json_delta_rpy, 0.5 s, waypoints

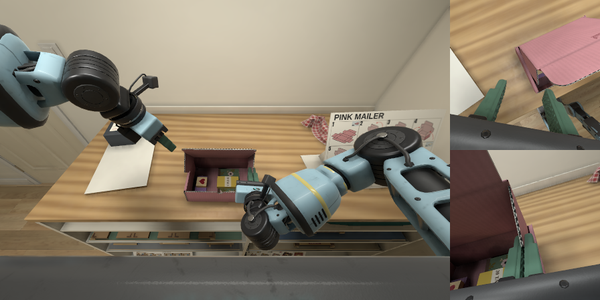R 443 -91 123, 97 -5 -25, -6 -100 -3, 2. L 439 170 267, 32 -20 -93, -62 -79 -5, 53. Base. Head 0 46. Camera 115 0 568, 70 0 -72, 0 -100 0

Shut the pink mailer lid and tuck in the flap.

{"right": {"position": {"x": 0.1, "y": -0.3, "z": 0.1}, "rotation": {"roll": 0.0, "pitch": -0.3, "yaw": -0.2}, "grip": 0.00}, "left": {"position": {"x": 17.9, "y": -68.4, "z": 19.6}, "rotation": {"roll": 3.5, "pitch": 7.0, "yaw": -20.8}, "grip": 0.46}}
